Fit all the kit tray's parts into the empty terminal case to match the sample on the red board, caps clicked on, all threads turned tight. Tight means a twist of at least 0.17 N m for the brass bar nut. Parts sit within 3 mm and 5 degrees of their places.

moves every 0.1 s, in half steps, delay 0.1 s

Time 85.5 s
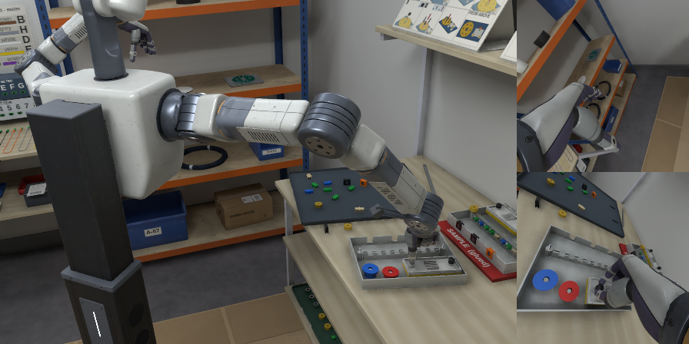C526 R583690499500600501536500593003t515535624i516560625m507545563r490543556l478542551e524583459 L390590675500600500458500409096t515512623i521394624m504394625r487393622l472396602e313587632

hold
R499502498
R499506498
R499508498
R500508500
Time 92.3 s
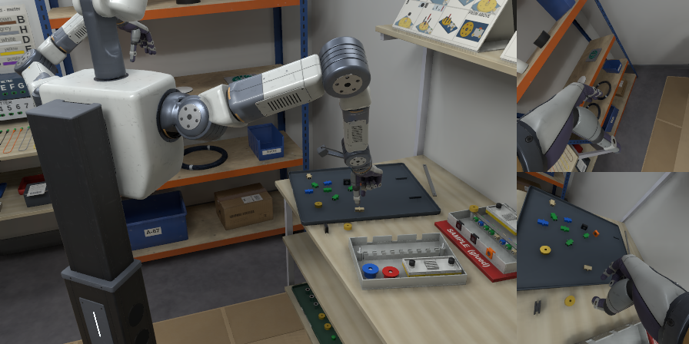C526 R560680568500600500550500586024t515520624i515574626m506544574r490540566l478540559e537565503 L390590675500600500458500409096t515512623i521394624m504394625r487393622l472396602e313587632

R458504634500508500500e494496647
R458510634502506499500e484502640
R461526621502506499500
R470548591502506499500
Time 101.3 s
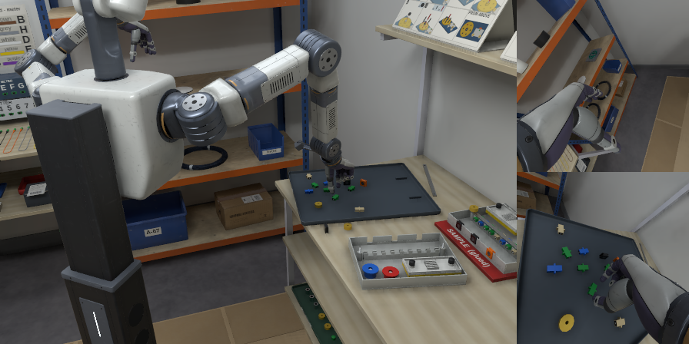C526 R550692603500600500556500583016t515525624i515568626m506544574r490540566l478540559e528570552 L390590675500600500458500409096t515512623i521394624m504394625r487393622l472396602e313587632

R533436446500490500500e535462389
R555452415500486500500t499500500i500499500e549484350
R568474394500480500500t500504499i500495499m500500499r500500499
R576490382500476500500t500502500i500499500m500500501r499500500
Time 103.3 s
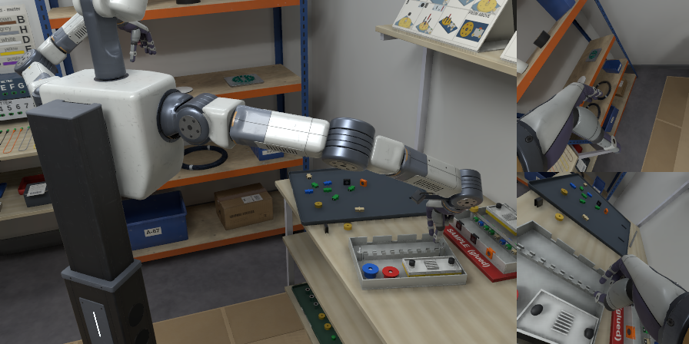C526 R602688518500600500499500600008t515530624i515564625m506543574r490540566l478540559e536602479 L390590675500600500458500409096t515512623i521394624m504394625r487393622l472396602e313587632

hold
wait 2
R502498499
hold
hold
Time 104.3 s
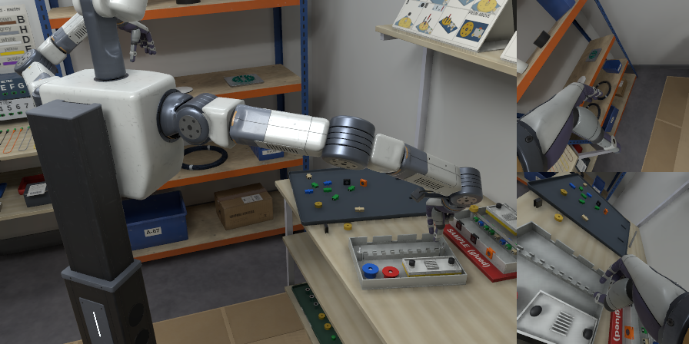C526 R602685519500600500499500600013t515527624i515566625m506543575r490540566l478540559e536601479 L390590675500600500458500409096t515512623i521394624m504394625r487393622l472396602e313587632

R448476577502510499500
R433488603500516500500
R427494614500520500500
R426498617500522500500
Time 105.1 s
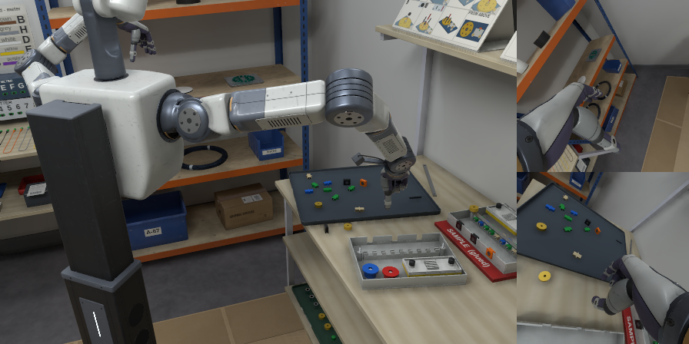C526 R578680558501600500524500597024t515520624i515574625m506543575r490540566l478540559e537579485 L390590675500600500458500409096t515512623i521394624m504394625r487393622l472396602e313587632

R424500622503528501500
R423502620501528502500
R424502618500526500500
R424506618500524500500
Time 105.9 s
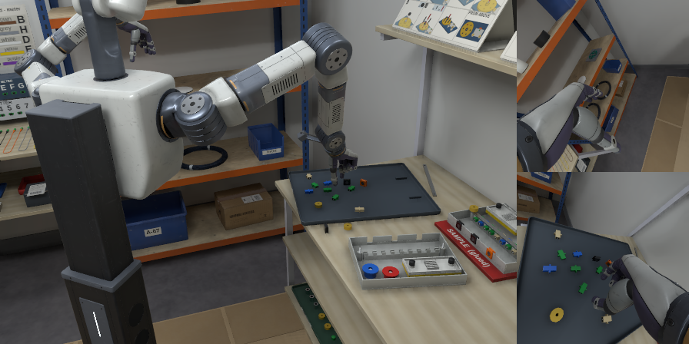C526 R551686602500600500554500584024t515520624i515574625m506543575r490540566l478540559e533565538 L389590676500600500458500409096t515512623i521394624m504394625r487393622l472396602e313587632

R500548509502504499500e487532551
R502528499e474506557
Re467490556
hold
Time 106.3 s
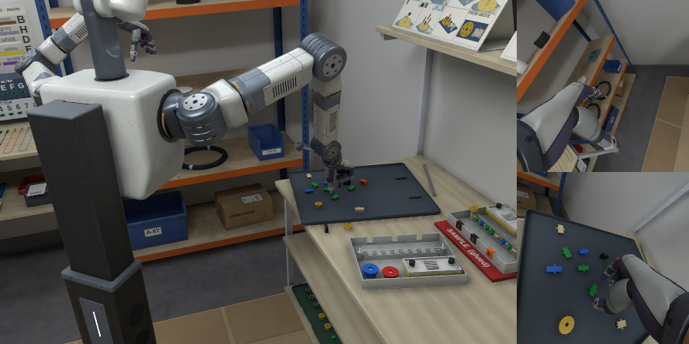C526 R550694604500600501556499583024t515520624i515574625m506543575r490540566l478540559e529571551 L390590675500600500458500409096t515512623i521394624m504394625r487393622l472396602e313587632

R500500500
hold
hold
hold
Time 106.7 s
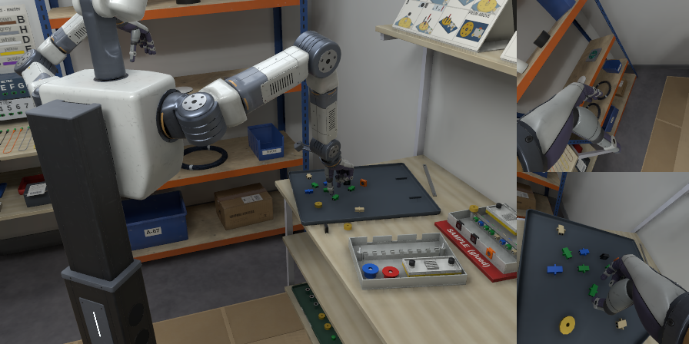C526 R550694604501600501556499583024t515520624i515574625m506543575r490540566l478540559e528571553 L390590675500600500458500409096t515512623i521394624m504394625r487393622l472396602e313587632

hold
hold
hold
hold
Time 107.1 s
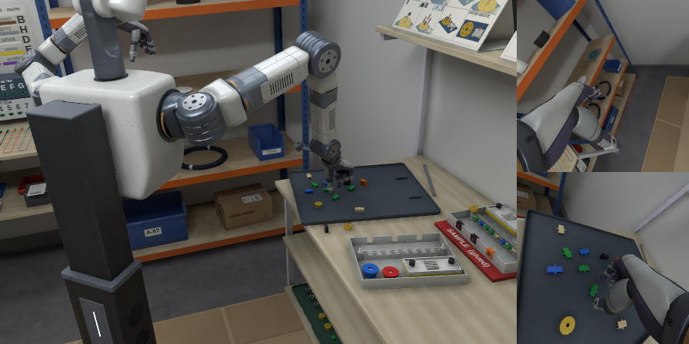C526 R550694604501600501556499583024t515520624i515574625m506543575r490540566l478540559e528571553 L390590675500600500458500409096t515512623i521394624m504394625r487393622l472396602e313587632

Rt500505500i500492500
R500498500i500490500
R500480500i500495500
R503456497t500504500i500496500e503466472
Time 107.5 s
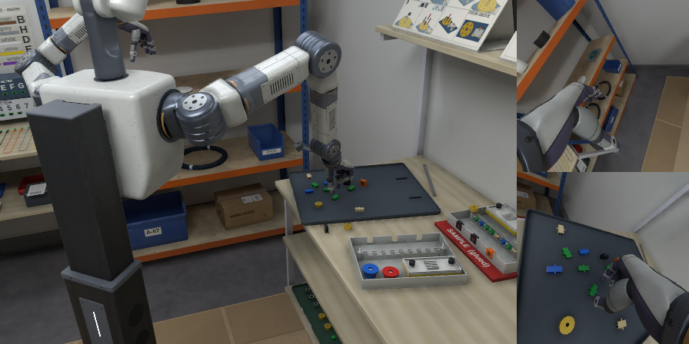C526 R550693604501600501556499583015t515525624i515566626m506543574r490540566l478540559e528570552 L390590675500600500458500409096t515512623i521394624m504394625r487393622l472396602e313587632

R516438476500496500500t500503500i500498500e520456430
R533436446500490500500t500503500e537464388
R554452413499484503500t500499500e549486350
R568474394501480502500t500504499i500494498m500500499r500500499e546508334
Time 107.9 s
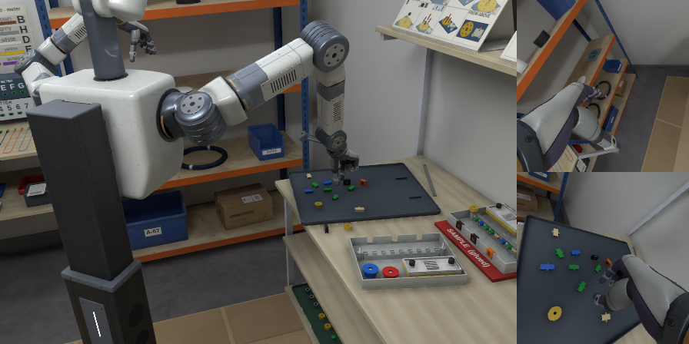C526 R554682597501600501553499585012t515527624i515564626m506543574r490540566l478540559e531564541 L389590675500600500458500409096t515512623i521394624m504394625r487393622l472396602e313587632

R576492382500478500500t500503500i500499500m500501500
R575498381500476500500t500505499i500495499m500500499
R573500381498474501500t501510498i502491498m500500497r500500497l501500498
R572500384500472500500t500500501i500502500m500500501r500500501l501500500
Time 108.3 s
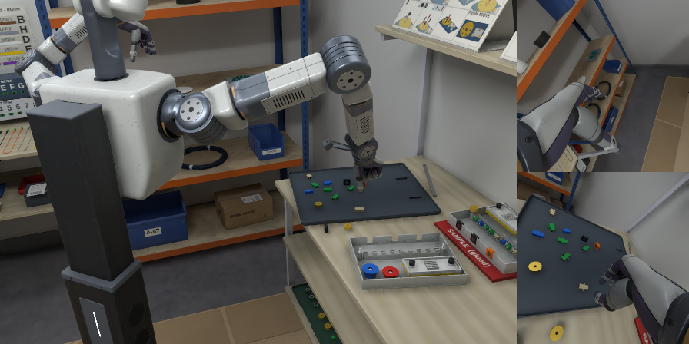C526 R568680575500600501539499592006t515531624i516560625m506544574r490540566l478540559e538568508 L390590675500600500458500409096t515512623i521394624m504394625r487393622l472396602e313587632

R572502384500472500500m500500501r500500501e490560382
R572504384500472500500e489554413
R573500386500472500500i499503501
R574500383498474501500
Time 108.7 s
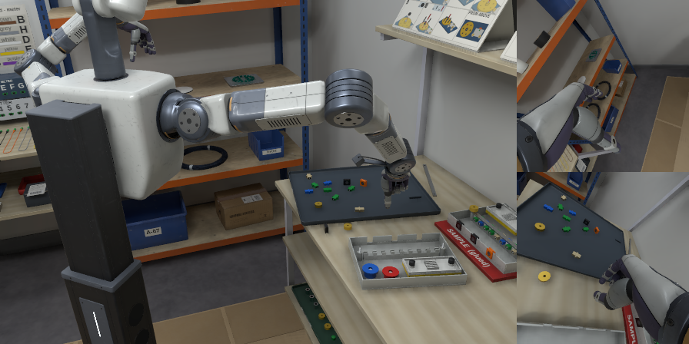C526 R582681552500600501521499598008t515531625i516563625m506544574r490540566l479539559e537579484 L390590675500600500458500409096t515512623i521394624m504394625r487393622l472396602e313587632

R574500383498476501500
R572502384500478500500
R567508393500480500500
R557516410500486500500
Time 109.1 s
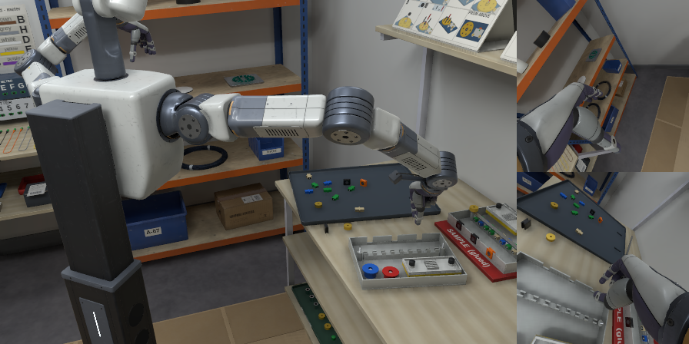C526 R596681529500600502505498600008t515530625i515564626m506544574r490540566l479539559e536587479 L390590675500600500458500409096t515512623i521394624m504394625r487393622l472396602e313587632

R537530440498492501500
R516536471498496501500
R503528492
hold
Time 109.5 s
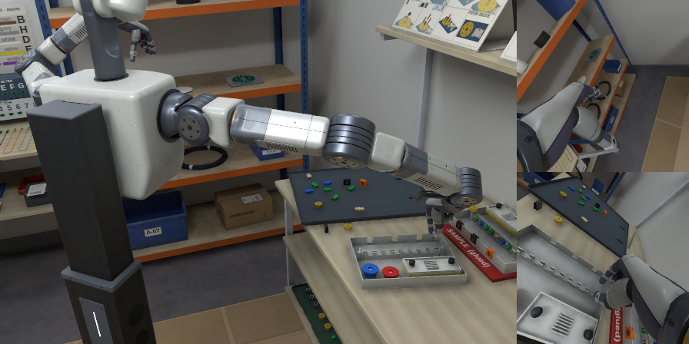C526 R602687518499600501499499600008t515530625i515564626m506544574r490540566l479539559e536602479 L390590675500600500458500409096t515512623i521394624m504394625r487393622l472396602e313587632

hold
hold
hold
R501482502t500496500i500503500
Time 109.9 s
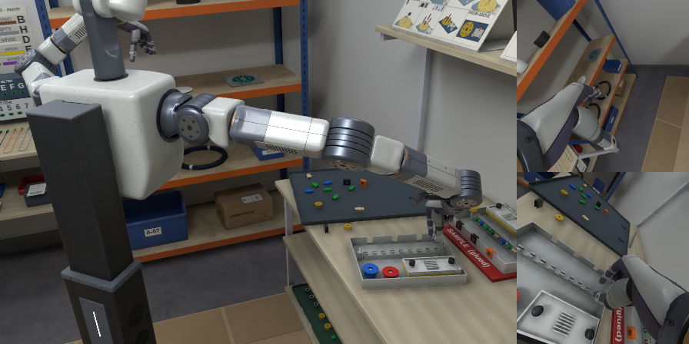C526 R602687518499600501499499600008t515530625i515564626m506544574r490540566l479539559e536602479 L390590675500600500458500409096t515512623i521394624m504394625r487393622l472396602e313587632

R501464502t500489500i500510500
R500444500
R497438499
R500438500
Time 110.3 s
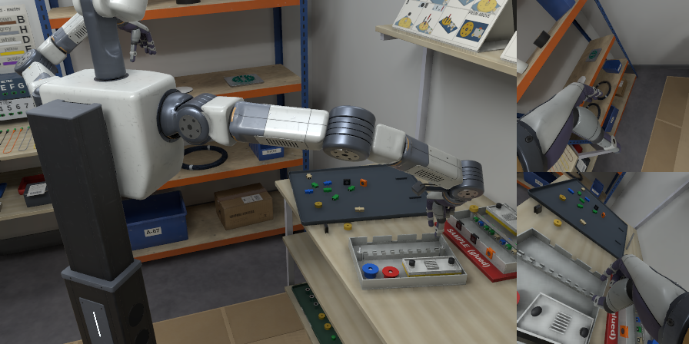C526 R602680518500600501499499600022t515521625i515572626m506544574r490540566l479539559e536596479 L390590675500600500458500409096t515512623i521394624m504394625r487393622l472396602e313587632

R500450500
R500472500
R500490500
hold
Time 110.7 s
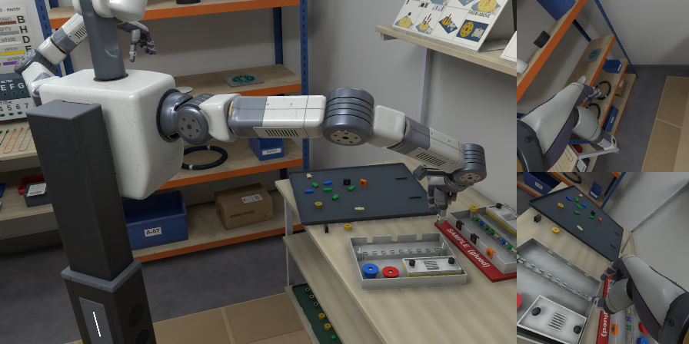C526 R602672518500600501499499600024t515520625i515574626m506544574r490540566l479539559e536587479 L390590675500600500458500409096t515512623i521394624m504394625r487393622l472396602e313587632

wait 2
R501500502
R501504508503500497500
R502510521507500495500
R503518538510502493500
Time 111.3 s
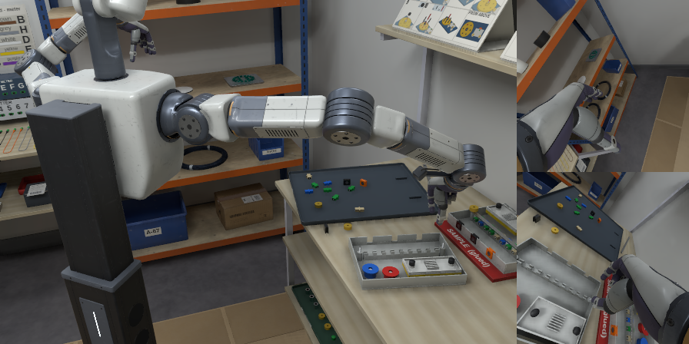C526 R602672520501600503499497600024t515520625i515574626m506544574r490540566l479539559e536587479 L390590675500600500458500409096t515512623i521394624m504394625r487393622l472396602e313587632

R507524556515506489500
R508528573520508487500
R507528586523512483500
R505530598525514483500
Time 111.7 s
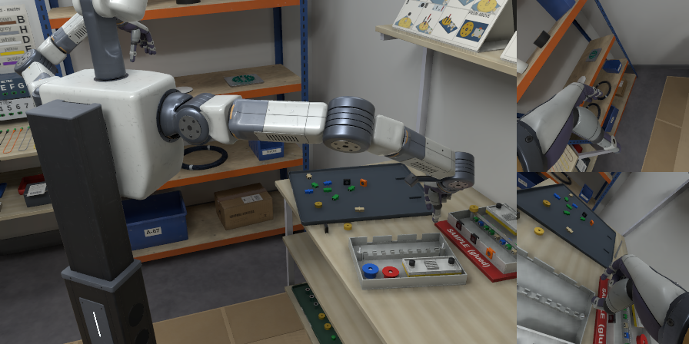C526 R604677534510598514503485599024t515520625i515574626m506544574r490540566l479539559e536593479 L390590675500600500458500409096t515512623i521394624m504394625r487393622l472396602e313587632

R504528605525518483500
R503526612526522484500
R500520616524526485500
R493518619523530488500
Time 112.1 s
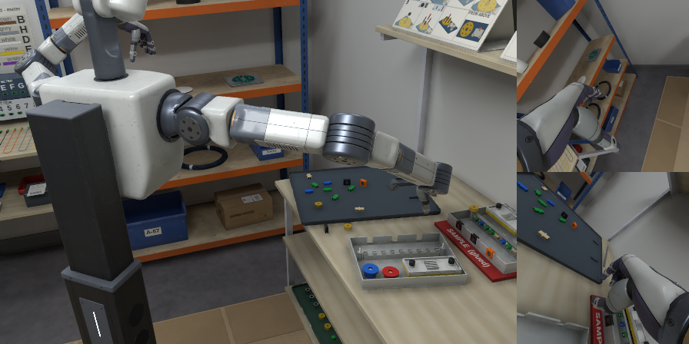C526 R605682555523593528515468594024t515520625i515574626m506544574r490540566l479539559e537602480 L390590675500600500458500409096t515512623i521394624m504394625r487393622l472396602e313587632

R485512616519532489500
R477510608515534495500
R466508602511536500500
R455508593507534506500e492564521
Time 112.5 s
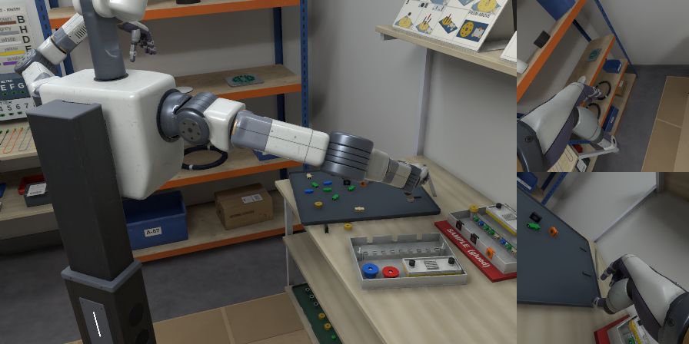C526 R601684577533589531534458584024t515520625i515574626m506544574r490540566l479539559e536613483 L390590675500600500458500409096t515512623i521394624m504394625r487393622l472396602e313587632

R445506585500530511500e491562526
R434504579496526515500e489562529
R423502568493522518500e487560530
R414500559489518520500e487556530
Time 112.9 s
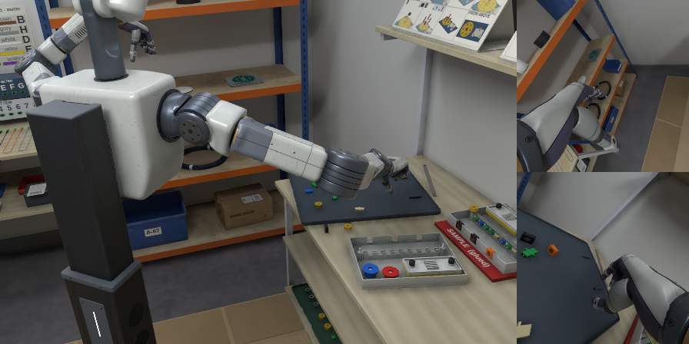C526 R591685591531592525550462578024t515520625i515574626m506544574r490540566l479539559e535622487 L390590675500600500458500409096t515512623i521394624m504394625r487393622l472396602e313587632

R409496550485512522500e487550532
R406494540484506522500e487544532
R408490533484500522500e487538532
R413488525484498522500e487534530
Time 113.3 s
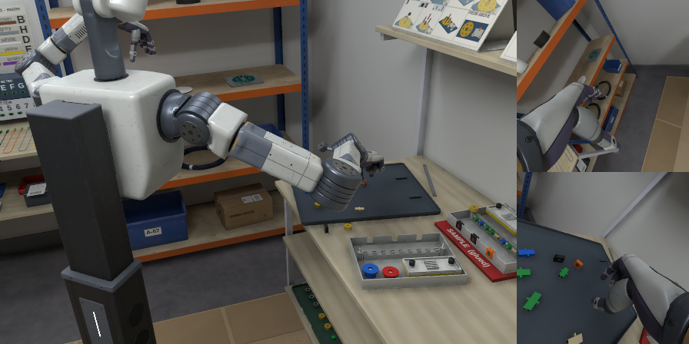C526 R573685600518597514561478576024t515520625i515574626m506544574r490540566l479539559e532632493 L390590675500600500458500409096t515512623i521394624m504394625r487393622l472396602e313587632

R418484518485494520500e489530529
R425484513486494517500e489526524
R436486508487492514500e492522521
R450486506490494511500e493516518
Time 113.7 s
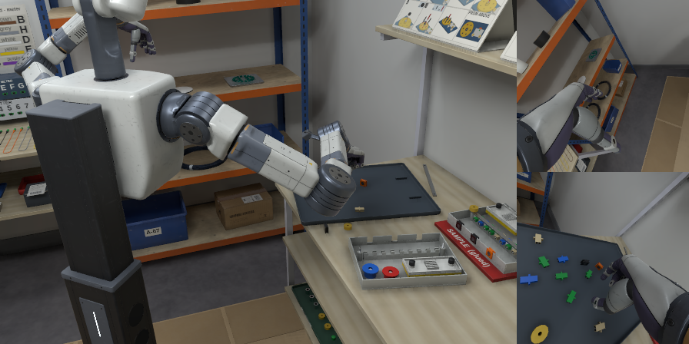C526 R556682603505600505560493580024t515520625i515574626m506544574r490540566l479539559e530639498 L390590675500600500458500409096t515512623i521394624m504394625r487393622l472396602e313587632

R464490502492494508500e495512513
R478494501495496504500
R489498500
hold
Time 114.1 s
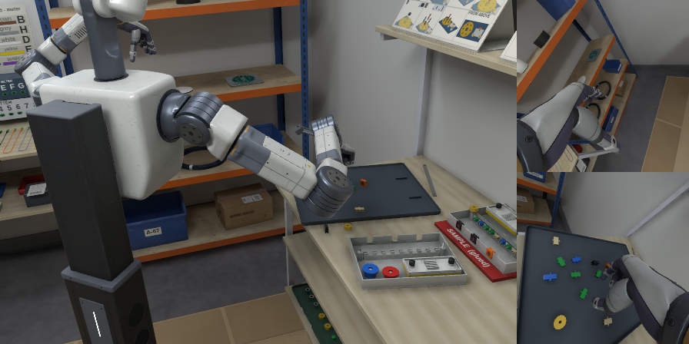C526 R550680604500600500557500582024t515520625i515574626m506544574r490540566l479539559e528641501 L390590675500600500458500409096t515512623i521394624m504394625r487393622l472396602e313587632

hold
hold
R502518499
R502538499
R499556498
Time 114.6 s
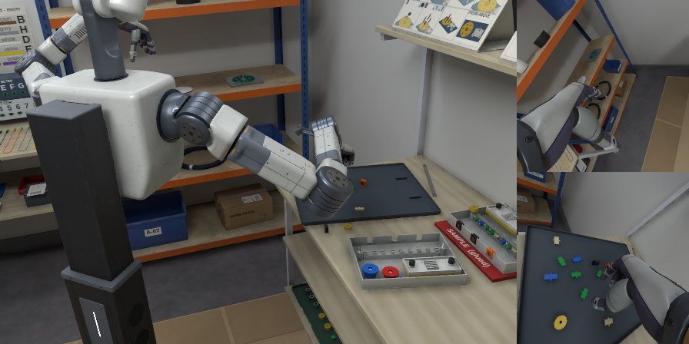C526 R550682604500600500557500582024t515520625i515574626m506544574r490540566l479539559e528641501 L390590675500600500458500409096t515512623i521394624m504394625r487393622l472396602e313587632

R500560500
R500556500
R500542500500502500500
R500522500
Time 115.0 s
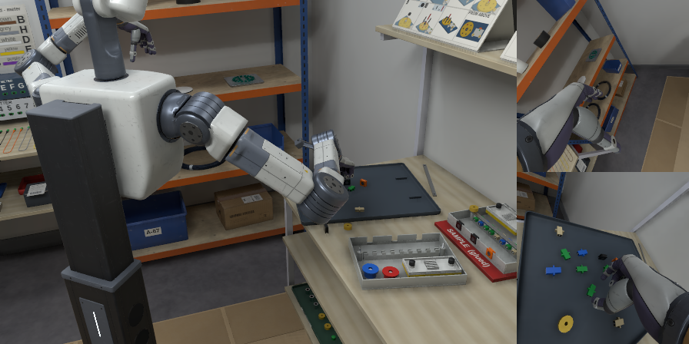C526 R550693604500600500557500582024t515520625i515574626m506544574r490540566l479539559e526645501 L390590675500600500458500409096t515512623i521394624m504394625r487393622l472396602e313587632

hold
hold
hold
R500512500500498500500
R500524500
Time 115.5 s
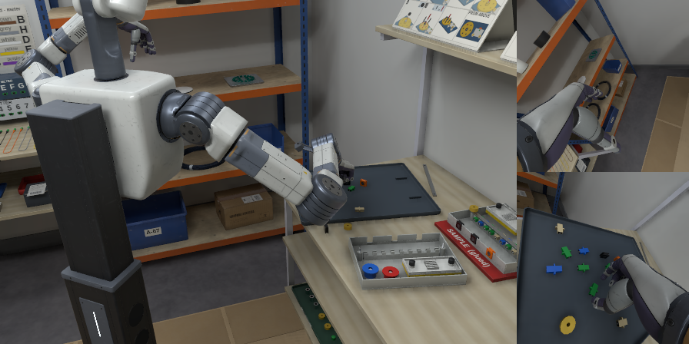C526 R550695604500600500558500582024t515520625i515574626m506544574r490540566l479539559e525646501 L390590675500600500458500409096t515512623i521394624m504394625r487393622l472396602e313587632

R498532501
R498530501
R500522500
R500514500
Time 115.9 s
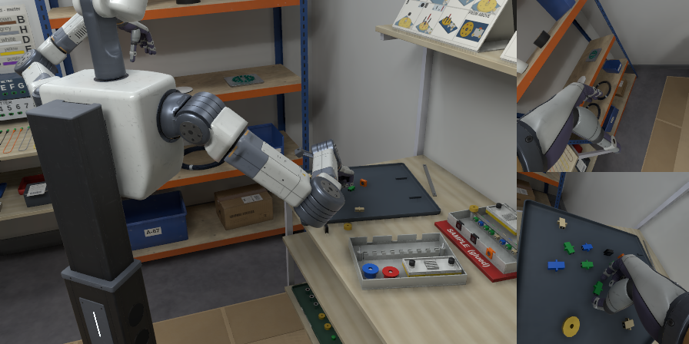C526 R550701604500600500557500582024t515520625i515574626m506544574r490540566l479539559e523649501 L390590675500600500458500409096t515512623i521394624m504394625r487393622l472396602e313587632

R500506500
hold
hold
Rt500507500i500495500
hold
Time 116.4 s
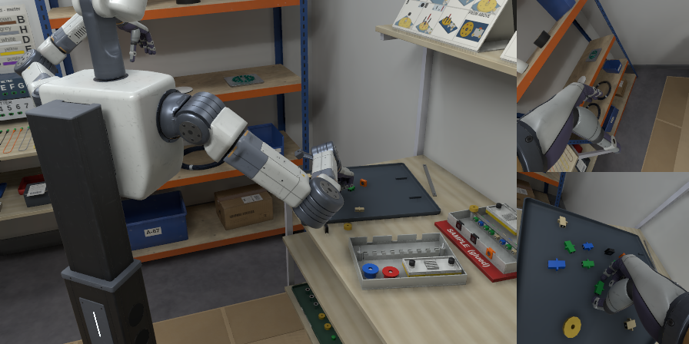C526 R550701604500600500557500582024t515520625i515573626m506544574r490540566l479539559e523649501 L390590675500600500458500409096t515512623i521394624m504394625r487393622l472396602e313587632

Ri500494500
Rt500507500i500494500
Rt500503500i500496500
Rt501508498i501492498m500500499r500500499
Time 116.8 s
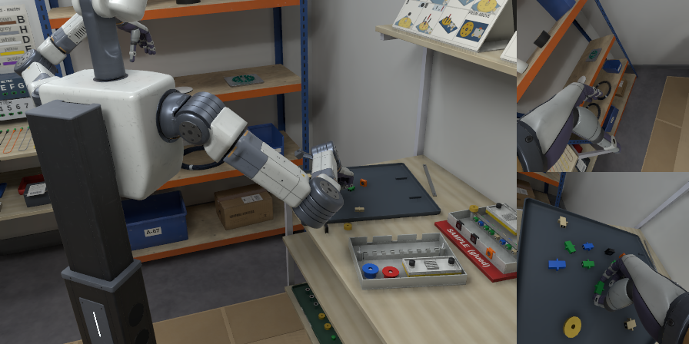C526 R550701604500600500557500582015t515526625i515568626m506544574r490540566l479539559e523649501 L390590675500600500458500409096t515512623i521394624m504394625r487393622l472396602e313587632

Rt501514496i502486496m500500497r500500497l500500498
Rt501519495i502483495
R500500500t501518495m500500497r500500497l500500497
R500482500m500500497r500500497
